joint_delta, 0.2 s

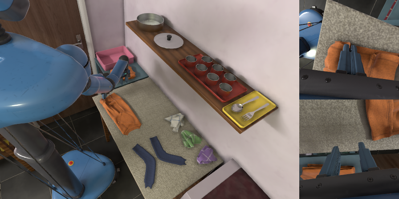R joints 1 39 53 2 -95 -54, 647 -217 123, -4 3 -100, -80 60 5, 40. L joints -37 41 31 -6 -83 -87, 508 -81 32, -8 19 -98, 80 -57 -17, 3. Torso joints 765. Base. Camera -389 -605 1147, 66 9 -75, 22 -97 7

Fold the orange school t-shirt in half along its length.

R500502497500502500500 L501529441499529502502 B500500500
